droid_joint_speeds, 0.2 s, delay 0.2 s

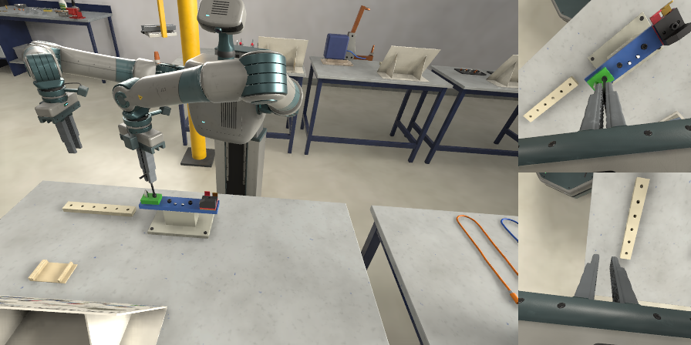R joints 115 71 -99 125 -75 97 -50, 451 -382 208, 0 0 -100, 97 26 0, 21. L joints 118 6 -105 105 114 -73 77, 483 -73 193, 0 0 -100, 26 97 1, 5. Torso joints 681. Base. Camera 1036 412 724, -78 -20 -59, -30 95 6

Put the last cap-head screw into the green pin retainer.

[0.01, 0.00, 0.00, 0.00, 0.01, 0.01, 0.00, 0.84, -0.16, 0.02, 0.19, -0.02, -0.10, -0.21, -1.85, 1.00, -0.004, 0.000, 0.000, 0.00]
